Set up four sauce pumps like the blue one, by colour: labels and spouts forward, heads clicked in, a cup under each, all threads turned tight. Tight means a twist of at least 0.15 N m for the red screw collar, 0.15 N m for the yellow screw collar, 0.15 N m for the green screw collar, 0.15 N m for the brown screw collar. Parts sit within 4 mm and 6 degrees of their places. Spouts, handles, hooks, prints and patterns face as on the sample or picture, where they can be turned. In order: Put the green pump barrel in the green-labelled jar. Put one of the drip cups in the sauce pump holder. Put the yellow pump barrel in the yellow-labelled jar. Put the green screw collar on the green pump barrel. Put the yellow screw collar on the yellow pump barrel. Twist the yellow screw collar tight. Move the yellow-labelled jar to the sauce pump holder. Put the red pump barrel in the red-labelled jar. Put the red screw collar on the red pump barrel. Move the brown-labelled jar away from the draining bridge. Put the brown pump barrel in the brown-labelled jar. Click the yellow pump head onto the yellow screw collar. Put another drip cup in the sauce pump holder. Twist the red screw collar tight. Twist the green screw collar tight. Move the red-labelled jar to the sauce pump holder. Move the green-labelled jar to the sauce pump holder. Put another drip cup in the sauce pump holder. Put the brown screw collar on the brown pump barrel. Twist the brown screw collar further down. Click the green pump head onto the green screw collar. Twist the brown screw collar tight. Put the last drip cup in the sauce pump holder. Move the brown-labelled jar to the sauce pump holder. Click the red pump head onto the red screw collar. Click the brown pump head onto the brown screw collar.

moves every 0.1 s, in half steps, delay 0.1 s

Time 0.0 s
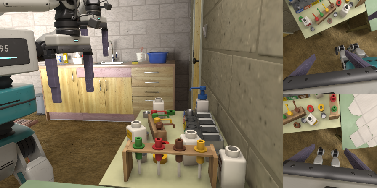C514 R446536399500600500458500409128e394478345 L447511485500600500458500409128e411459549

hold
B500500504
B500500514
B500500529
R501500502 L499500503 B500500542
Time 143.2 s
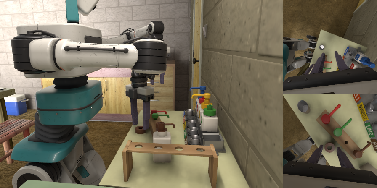C514 R494584454500600499566500425060e502507380 L516547503500600500594500533042e480488569

R498524501502500499477
R500514500
hold
R500500500
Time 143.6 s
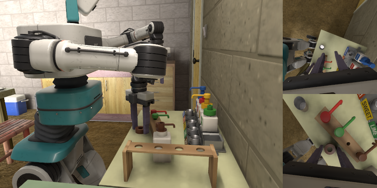C514 R493589454500600500566500425060e502510380 L516547503500600500594500533042e480488569

hold
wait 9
R499494498
R503468495
R505442490500492500500e500464487
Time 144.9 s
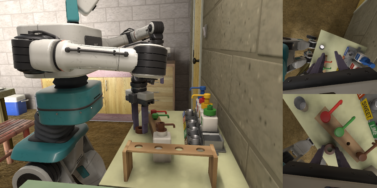C514 R493589454500600500566500425046e502510380 L516547503500600500594500533042e480488569

R506438477498454501500e499458475
R510446464498414501500e495462464 Le500498500
R515456454501396502500e490472453
R517464447501392502500e486482441
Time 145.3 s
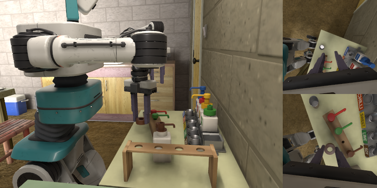C514 R495576449500600500588500452046e501502374 L516547504500600500594500533042e480487570

R518468442500392500500e483482445
R517470440497392499500
R518470442497392499500
R520470442500392500500
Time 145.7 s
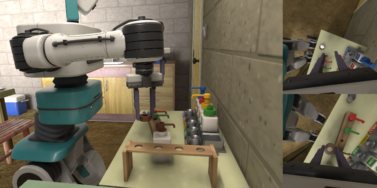C514 R499568436500600500595500532046e497498361 L516547503500600500594500533042e480488570

R518472442500392500500
R518472442500392500500
R520470442500392500500e471492453
R519470440498392501500e469486453
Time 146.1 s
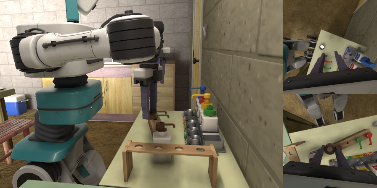C514 R503562424500600501541499591046e492497349 L516547503500600500594500533042e480487570

R518470442499392498500
R518472442500392500500
R519472440500392500500
R518480442498398501500
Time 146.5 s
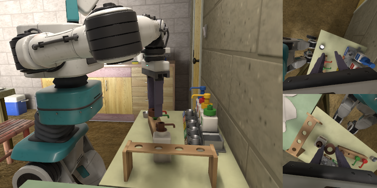C514 R507555410500600501461499592046e484496339 L516547503500600500594500533042e480488570

R513506454498436501500e478506475
R511530467e481512479
R507526481e487512485
Re497504497
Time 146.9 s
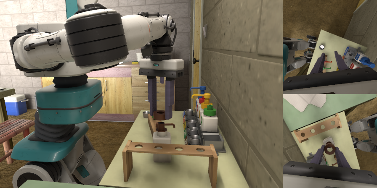C514 R511556400499600500422500563046e479498333 L516547503500600500594500533042e480487570

R500500500499500498500
hold
hold
R500512500500496500500 L497510484501480502500
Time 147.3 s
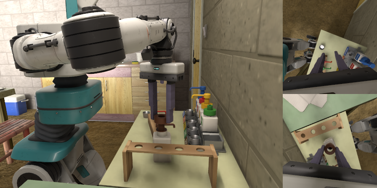C514 R511557399500600500422500563046e478498332 L516547503500600500594500533042e480487570

R498522501500492500500 L494518468501460502500
R498526501500492500500 L495526458501452502500
R498524501500492500500 L493530452501450502500
R500524500 L491534444500452500500
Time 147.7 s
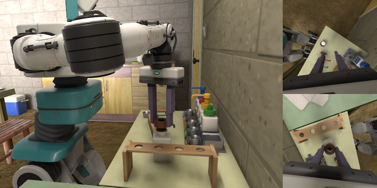C514 R511561399500600500420500559046e478500332 L515551498499600500584501555042e485487566

R500522500500506500500 L491536438500452500500
R500516500502550499500 L491538436501452502500
R500512500502594499500 L491538436501452502500
R500510500501612502500e500498500 L493538435500452500500
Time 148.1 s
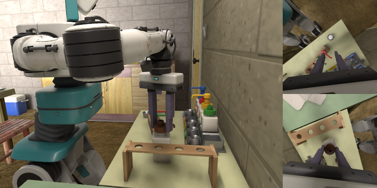C514 R511565399501600500428500570046e478502332 L513559484498600501558501582042e494487556

R500510500501616502500e499496498 L493536437498450501500
R498510501500618500500e499502498 L493534444499450503500
R498510501500618500500e500502500 L493530450501452502500
R498510501501618502500e499504498 L495524458503452501500
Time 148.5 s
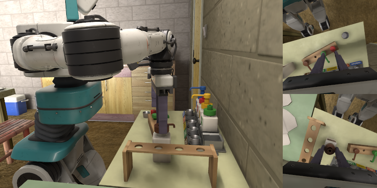C514 R511565399500600500507500600046e478502332 L511567471497600500524501597042e503489544

R498510501501618502500e500502500 L496518468501456502500
R498510501500618500500e500502500 L499510484500472500500
R498510501500618500500e500502500
R498510501501616502500e497500497
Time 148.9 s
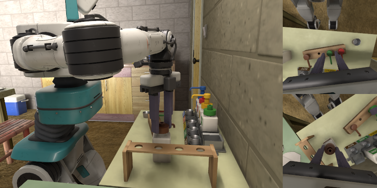C514 R511565399500600500582500557046e478501332 L510571464496600500493500600042e506490537

R498510501503616501500 L500500500e499498503
R498510501500618500500 Le499494498
R498510501501618502500
R500510500501618502500
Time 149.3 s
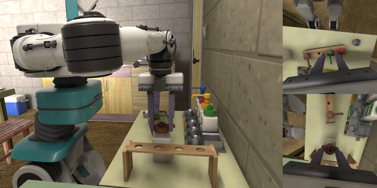C514 R511565399500600500596500472046e478500332 L510571464496600500493500600042e506489537

R500510500500618500500
R498510501500618500500
R500510500500618500500
R500510500501618502500e500502500
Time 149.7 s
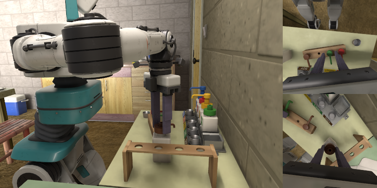C514 R511565399500600500548500412046e478501332 L510571464496600500493500600042e506489537

R500510500500618500500e500498500
R500510500500618500500e497496497
R500510500500618500500
R500510500500618500500
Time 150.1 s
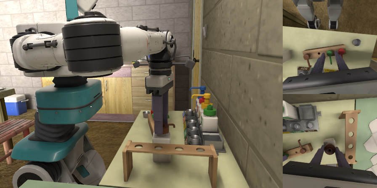C514 R511565399500600500462500408046e478500332 L510571464496600500493500600042e506489537

R500508500500616500500
R500506500500616500500
R500504500500610500512e500496500
R499504498500570500500
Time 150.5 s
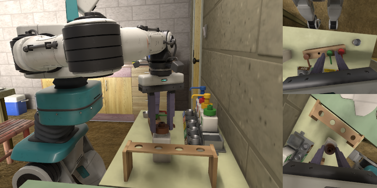C514 R511565399500600500402500482046e478500332 L510571464496600500493500600042e506489537

hold
R500504500500504500500
hold
hold
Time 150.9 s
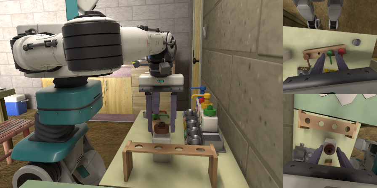C514 R511566399500600500401500513058e478500332 L510571464496600500493500600042e506489537

hold
hold
R500498500500450500500
R499498498500400500500
R499500498500386500500
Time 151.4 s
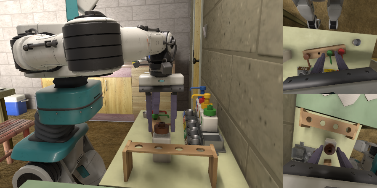C514 R511566399500600500400500497058e478500332 L510571464496600500493500600042e506489537

R500500500500384500500e500500500
R500500500500384500500
R500500500500384500500
R500500500500384500500e501496502
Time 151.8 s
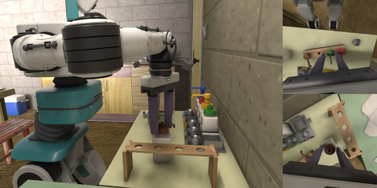C514 R511565399500600500439500421058e478501332 L510571464496600500493500600042e506489537

R500498500500384500500
R500500500500384500500
R500502500500384500500
R500500500500384500500
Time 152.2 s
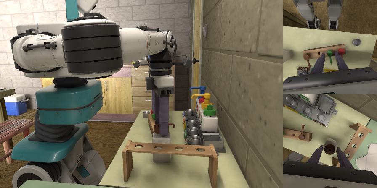C514 R511565399500600500512500401058e478501331 L510571464496600500493500600042e506489537

R500500500500382500500e500500500
R500500500500382500500
R500500500500384500500
R500500500500384500500e500498500
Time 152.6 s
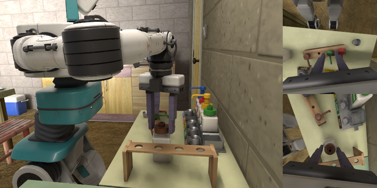C514 R511565399500600500590501457058e478502332 L510571464496600500493500600042e506489537

R500500500499384498500
R500500500499384498500
R500500500500384500500
R500500500500384500500e501500502
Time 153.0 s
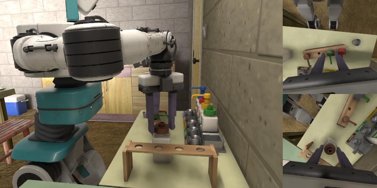C514 R511565399500600500590500543058e478502332 L510571464496600500493500600042e506489537

R500500500500384500500
R500500500500384500500
R500500500500384500500e501500497
R500500500502384499500
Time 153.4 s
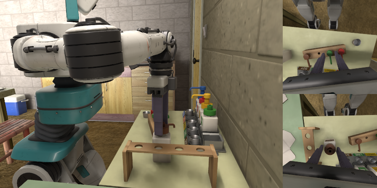C514 R511565399500600500534500594058e478503332 L510571464496600500493500600042e506489537

R500500500502384499500
R500500500500384500500e502498499
R500500500500392500480
R500500500500432500500
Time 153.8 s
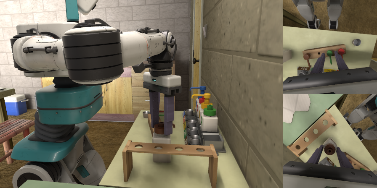C514 R510565399500600500439500579058e478503332 L510571464496600500493500600042e506489537

R500500500500476500500
hold
hold
hold
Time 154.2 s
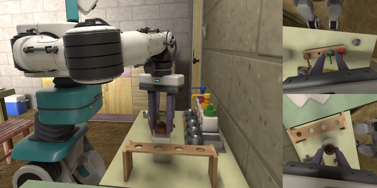C514 R511565399500600500418500557045e478503332 L510571464496600500493500600042e506489537

hold
hold
R500504500500550500490 L499514498
R500506500500600500500 L499526498500498500500
R500508500500616500500e499498498 L499530498
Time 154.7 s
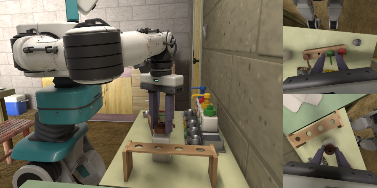C514 R511565399500600500436500576045e478503332 L510573463496600500493500600042e506489537

R499510498500616500500e499494498 L497526499500500500460
R499510498500616500500 L500514500500500500460
R501510497500618500500 L500504500500500500460
R501510497500618500500 L500502500500500500460
